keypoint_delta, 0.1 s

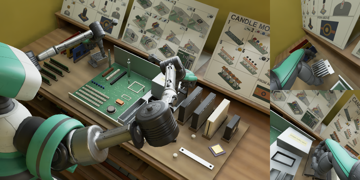R 188 892 969, 1 100 -1, 68 0 73, 4, tips 17 33 107, 18 58 108, 6 45 62, -10 43 56, -22 42 50. L -181 944 1319, 17 98 12, 61 0 -79, 79, tips 15 0 124, 24 -94 125, 6 -94 125, -10 -40 66, -22 -39 59. Base. Camera 1026, 0 68 74, 100 0 0

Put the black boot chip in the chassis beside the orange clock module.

R447511518502501504495501497t501509495i502489494m500500500r500500500l500500500 L500500500498500504503500497t500500500i500501500m500500500r500500500l500500500
